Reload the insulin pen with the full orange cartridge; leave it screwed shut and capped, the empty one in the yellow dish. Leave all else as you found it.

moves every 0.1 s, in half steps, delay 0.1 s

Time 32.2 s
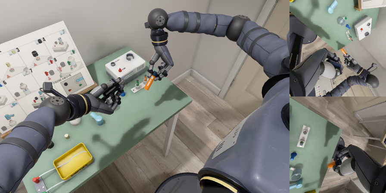C552 R509650392457577452588547498012t515531624i524558625m506558625r490543556l478542551e584604416 L478620356568488572490401493012t516468625i523440625m506442625r490457556l478458551e442572244

R515546516495564445500e473494495
R511544515499566449500e478506494
R508542509502570452500e483514494 Lt499485495i499507498
R505542506504572455500t502513496i499493497m499493497
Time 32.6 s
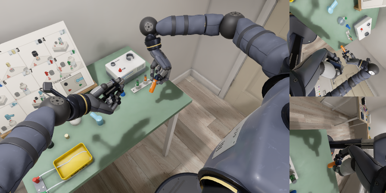C552 R512660396472590467587510452012t515531624i524558625m506558625r490543556l478542551e578605415 L478621356568488572490401493012t516468625i523440625m506442625r490457556l478458551e442572244

R501540501506574459500t501510497i499494498m500494498
R499540499510576464500
R499538496514576465500t501511497
R499536496515574469500t501513497m499494497
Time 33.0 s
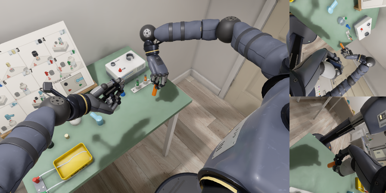C552 R513669397487598485549493413013t515530624i524558625m507558625r490543556l478542551e579608414 L478620356568488572490401493012t515468624i524440625m506442625r490457556l478458551e442572244

R499534496515566475500t501515496i498493498m499493497
R499532499513556482500t501516495i498492497m499493496
R499528499512536489500t501514496i498493497m500493497
R500522497506520495500t501511497i499494498m500495498
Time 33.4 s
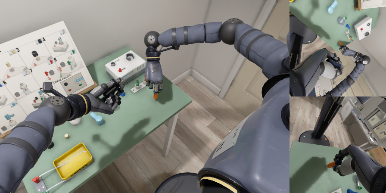C552 R513677397500600498505498400012t516531624i524558625m506558625r490543556l478542551e583610415 L478620356568488572490401493012t515468624i524440625m506442625r490457556l478458551e442572244

R500516500
R500510500501502501500t500511497
R500504500
hold
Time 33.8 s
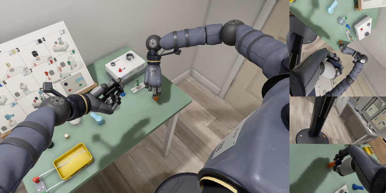C552 R513680397501600500499500400012t516531625i524558625m506558625r490543556l478542551e583611414 L478620356568488572490401493012t515468624i524440625m506442625r490457556l478458551e442572244

hold
R500500500500502500500t500509498i499495498m500495498
R500500500500504500500t500504499i499498499m500498499
R500500500500502500500t500499500i500501500m500501500
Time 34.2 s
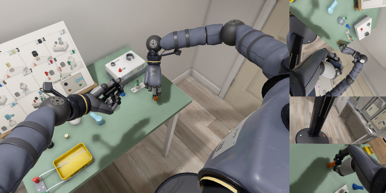C552 R513680397501600500498500400013t516530625i524558625m506558625r490543556l478542551e584611414 L478620356568488572490401493012t515468624i524440625m506442625r490457556l478458551e442572244

R500496500500498500500t500498500i500502500m500502500
R500486500t500497500i500503500m500503500
R499470499t500497500i500504500m500504500
R499450499497502503500t500495500i500509500m500509500r500498503l500499503
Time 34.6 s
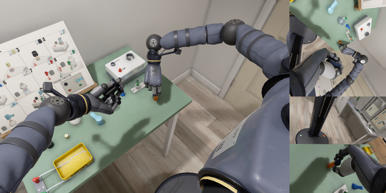C552 R513677397501600500498500400020t515527625i524562625m506562625r490543556l478542551e584610415 L478620356568488572490401493012t515468624i524440625m506442625r490457556l478458551e442572244

R497436494491506505500t500497500i500507500r500497504
R493432490481518512500r500498506l501498506
R488430484472528520500r500500504l500499503
R485434481462536524500r500500503l500500503
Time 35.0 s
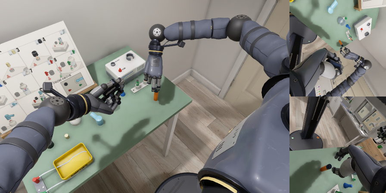C552 R511663394491599488487487402030t515524625i524569625m506569625r490540562l478540556e591607416 L478620356568488572490401493012t515468624i524440625m506442625r490457556l478458551e442572244

R482434478457538524500r500500502l500500502
R481436477453538522500r500500502
R480438475451538521500r500500502l501500501
R480440475448536518500r500500502l501500501
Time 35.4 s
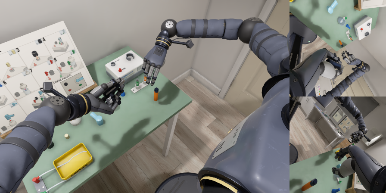C552 R506648388468587462466453419030t515524625i524569625m506569625r490540565l478540558e603611416 L478620356568488572490401493012t515468624i524440625m506442625r490457556l478458551e442572244

R482438475446534515500
R481438474443530512500
R480440475442528511500l500499501
R478442474440526509500
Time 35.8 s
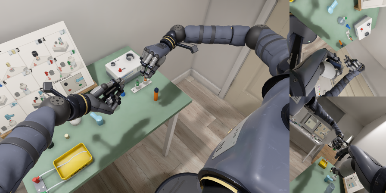C552 R501634382450563441457422454030t515524625i524569625m506569625r490540566l479539559e610617413 L478620356568488572490401493012t515468624i524440625m506442625r490457556l478458551e442572244

R477444472439524508500
R474450467438520506500
R469458461438516506500
R462472456442512505500
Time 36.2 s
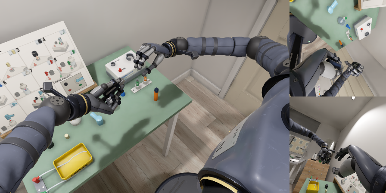C552 R495621375438530428457410499030t515524625i524569625m506569625r490540566l478539560e611628408 L478620356568488572490401493012t515468624i524440625m506442625r490457556l478458551e442572244

R459486453452508504500
R466496461470504503500
R476498471487502501500
R488500484
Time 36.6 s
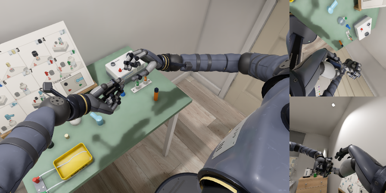C552 R487619367435511425459412523030t515524625i524569625m506569625r490540566l478539560e605639401 L478620356568488572490401493012t515468624i524440625m506442625r490457556l478458551e442572244

hold
hold
hold
R499500496t500504500i500496500m500496500
R496502493t500506499i500498500m500498500
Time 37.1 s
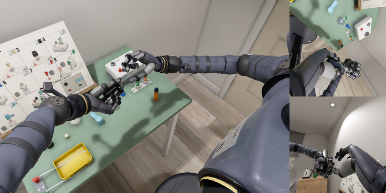C552 R487619366435511425459412523030t515524625i524569625m506569625r490540566l478539560e605640401 L478620356568488572490401493012t515468624i524440625m506442625r490457556l478458551e442572244

R491502487t500503500i500498500m500497500
R488502484501498501500t500505499i500498500
R489500485t500510498i499495499m500495499r500500497l501501498
R492500491t500499500i500499500m500499500r500499500l501500500
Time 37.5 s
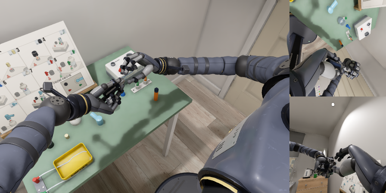C552 R485619363435511425459411522020t515530624i524565625m506566625r490540566l479539560e602641400 L478620356568488572490401493012t515468624i524440625m506442625r490457556l478458551e442572244

R496500496r500500501
Rl500500501
R501500499m500501500
hold
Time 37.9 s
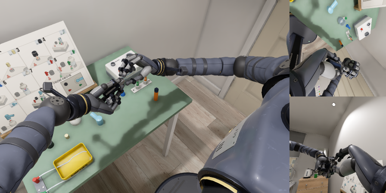C552 R484620362435511425459411522022t515528624i524565625m506565625r490540566l479539560e601641400 L478620356568488572490401493012t515468624i524440625m506442625r490457556l478458551e442572244

Rt500505500i500496500m500496500
R500500500499502499500
R500500500497502497500t500505500i500495500m500495500
R500500500500500500500t500504500i500495500m500495500
Rt500504500i500495500m500495500
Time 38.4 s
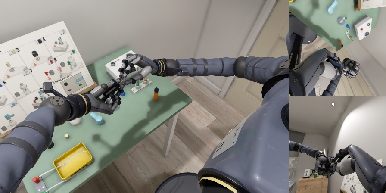C552 R484620362435511425458412523012t515533624i524560625m506560625r490540566l479539560e602641400 L478620356568488572490401493012t515468624i524440625m506442625r490457556l478458551e442572244

Rt500504500i500495500m500495500
Rt500504500i500495500m500500499
Rt499500500i500494500
R501498499501500501500t500504499i499498499m500497499
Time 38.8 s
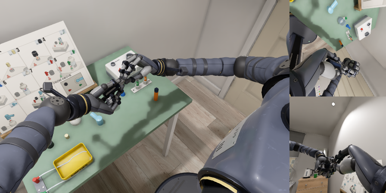C552 R484620362435511425459412523005t515536625i524555626m506558625r490540566l479539560e602641400 L478621356568488572490401493012t515468624i524440625m506442625r490457556l478458551e442572244

Rt501508497i499498498m500494498r500500498l500500498
R500500500t501509497r500500497
Ri499497499m500494498r500500497l501500497
Ri499496499m500493498r500500497
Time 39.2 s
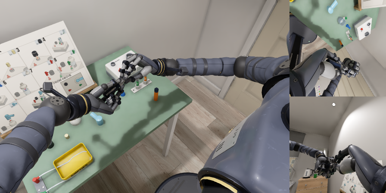C552 R484619362435511425459411522003t515538624i524555625m506558625r490540564l479539558e602641400 L478620356568488572490401493012t515468624i524440625m506442625r490457556l478458551e442572244

Rr500500497l501501497
R507500504r500500497
R512498513t501509497r500500497l500500498
R525496526r500501497l500500498
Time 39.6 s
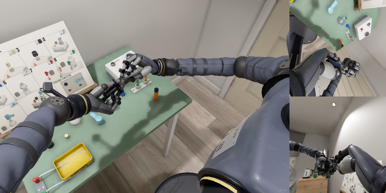C552 R485619363435511425460411522003t515538624i524554625m507557626r490540560l479540555e603641400 L478620356568488572490401493012t514468624i524440625m506442625r490457556l478458551e442572244

R534494539l500500498
R544492550r500501498l500501498
R548492554
R546494555501500501500
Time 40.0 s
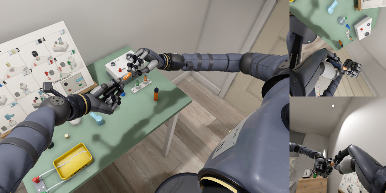C552 R493618372435511425459411522002t515538624i524554625m507556626r490541558l479541552e612635403 L478620356568488572490401493012t514468624i524440625m506442625r490457556l478458551e442572244

R539500551507502502500i499496498r499501499l500501499
R517512536524508505500
R494526520541514511500
R474538508556518513500r500501499
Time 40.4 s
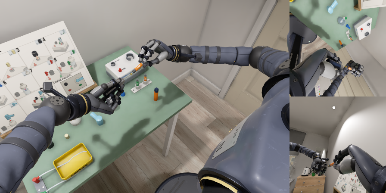C552 R499620381431518430463408513002t516538624i524554625m507556626r490542556l478542551e616632405 L478620356568488572490401493012t514468624i524440625m506442625r490457556l478458551e442572244

R463546499565518511500
R459548497570516508500
R459546497571514505500m499493497
R459548497571510502500t501510497m499492496 Lt502486496
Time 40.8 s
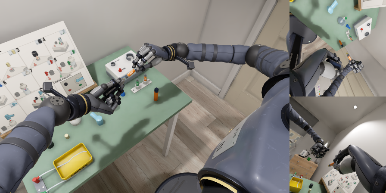C552 R490630382421541454469409472002t516538624i524554625m507556626r490543556l478542551e611630407 L478620356568488572490401493012t514468624i524440625m506442625r490457556l478458551e442572244

R459548497571508497500i498495498
R458548496571506491500t501511497
R458548496571502488500i499495499m500493497
R458550496570500484500
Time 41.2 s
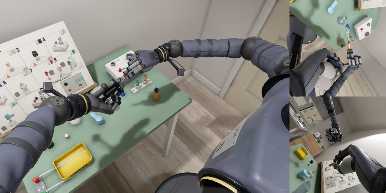C552 R481642383421560485465436432002t516538624i523554625m506556626r490543556l478542551e603621412 L478620356568488572490401493012t515468624i524440625m506442625r490457556l478458551e442572244

R458550496569500480500
R461544496562498478500e418388524
R468538497552498479500e411386510
R477528499537498484500e426400500
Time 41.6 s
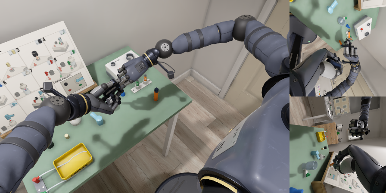C552 R472652383431570515460480411002t516538624i524554626m507556626r490543556l478542551e585599417 L478620356568488572490401493012t515468624i524440625m506442625r490457556l478458551e442572244

R489516502523498489500
R497508503510500493500
hold
hold
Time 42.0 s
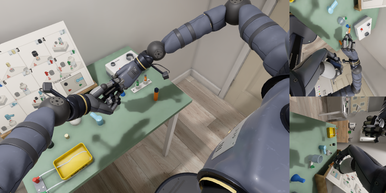C552 R470655384435572525460496409002t516538624i524554626m507556626r490543556l478542551e579589416 L478620356568488572490401493012t515468624i524440625m506442625r490457556l478458551e443572244

hold
hold
hold
B500500501
B500500503
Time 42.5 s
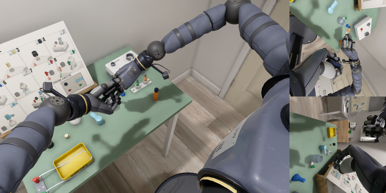C552 R470655384435572525460496409002t516538624i524554626m507556626r490543556l478542551e579589416 L478620356568488572490401493012t515468624i524440625m506442625r490457556l478458551e443572244

B500500506
B500500509
B500500511
B500500512
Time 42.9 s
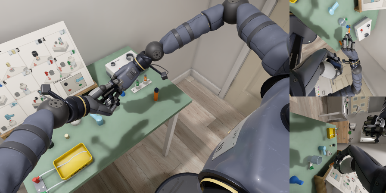C552 R468656381435572524462496408002t516538624i524554626m507556626r490543556l478542551e576589416 L477620353566488574490401493012t515468624i524440625m506442625r490457556l478458551e443572241

B500500514
B500500515
B500500516
B500500516
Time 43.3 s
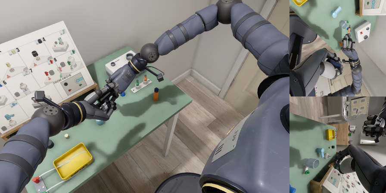C552 R464656377434572521466496406002t516538624i524554626m507556626r490543556l478542551e570589416 L474620349563488577490401492012t515468624i524440625m506442625r490457556l478458551e445572235

B500500517
B500500518
B500500518
B500500516
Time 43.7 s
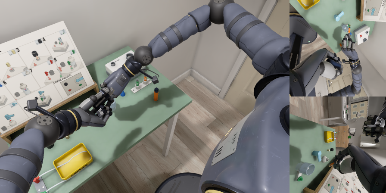C552 R459656371433572517471496404002t516538624i524554626m507556626r490543556l478542551e563589416 L470620344559488580491401492012t515468624i524440625m506442625r490457556l478458551e448572228

B500500515
B500500514
B500500513
Lt500486495i499508497m499508496 B500500511
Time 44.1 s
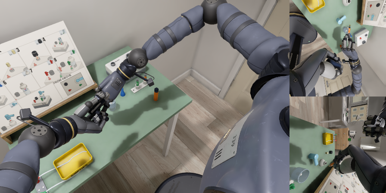C552 R455656366432572514475496403002t516538624i524554626m507556626r490543556l478542551e557589415 L468620339556488582491401491012t515468624i524440625m506442625r490457556l478458551e451572223

B500500510
B500500508
B500500505
hold
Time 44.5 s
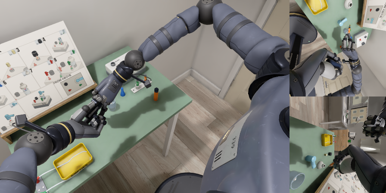C552 R453655363432572513477496403002t516538624i524554626m507556626r490543556l478542551e554589415 L466620337554488584491401491011t514468624i524441625m506442624r490457556l478458551e452572220

B500500501
B500500502
B500500505
B500500507
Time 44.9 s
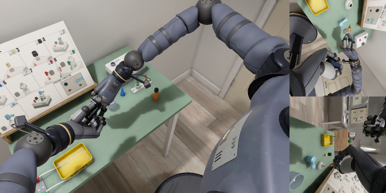C552 R453656362432572512478496403002t516538624i524554626m507556626r490543556l478542551e553589415 L466620336553488584491401491011t514468624i524441625m506442624r490457556l478458551e452572219

B500500509
B500500511
B500500513
B500500515
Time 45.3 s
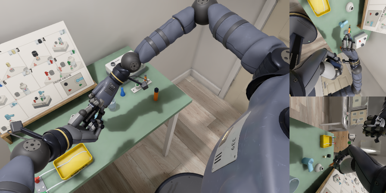C552 R450656358431572510481496402002t516538624i524554626m507556626r490543556l478542551e549589414 L464620333550488586491401491011t514468624i524441625m506442624r490457556l478458551e455572215

B500500516
B500500517
B500500517
B500500517
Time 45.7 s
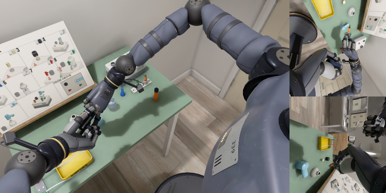C552 R447656352431572507486496401002t516538624i524554626m507556626r490543556l478542551e542589413 L462620327546488588492401490011t514468624i524441625m506442624r490457556l478458551e458572210

B500500517
B500500517
Lt502486496i498508497 B500500516
B500500514
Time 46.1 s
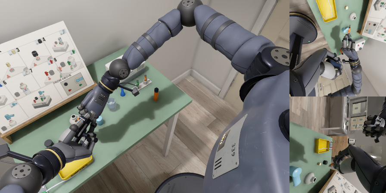C552 R443656345431572503491496401002t516538624i524554626m507556626r490543556l478542551e536589411 L460620321541488590492401490011t514468624i524441625m506442624r490457556l478458551e462572204

B500500513
B500500511
B500500510
B500500507
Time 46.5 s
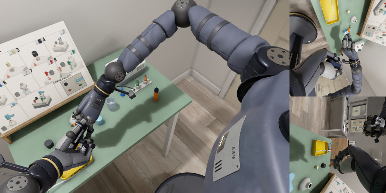C552 R441656341431572501494496400002t516538624i524554626m507556626r490543556l478542551e531589410 L459620317538488592493401490012t515468624i524441625m506442624r490457556l478458551e465572200

B500500505
B500500503
hold
B500500502
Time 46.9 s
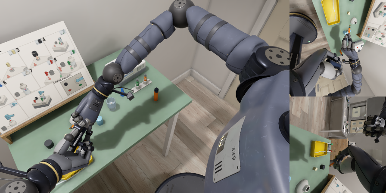C552 R441655339431572500495496400002t516538624i524554626m507556626r490543556l478542551e530589409 L458620316537488592493401490012t515468624i524441625m506442624r490457556l478458551e466572199

B500500504
B500500507
B500500509
B500500511
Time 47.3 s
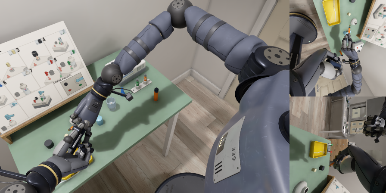C552 R440655337431572499497496400002t516538624i524554626m507556626r490543556l478542551e528589408 L458620314536488593493401489012t515468624i524441625m506442624r490457556l478458551e467572197

B500500512
B500500514
B500500515
B500500516
